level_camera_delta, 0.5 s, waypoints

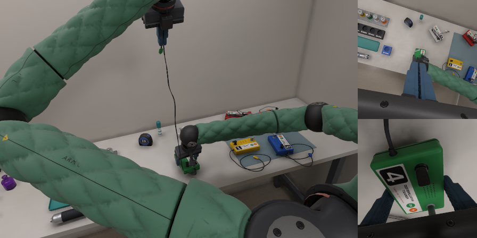R -29 799 881, -13 93 34, -93 0 -36, 79. L -69 208 777, -14 88 44, 95 -1 32, 1. Camera 845, -4 54 84, 100 8 0

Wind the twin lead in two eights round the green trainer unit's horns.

R445523483500498500523 L445517495500498502499
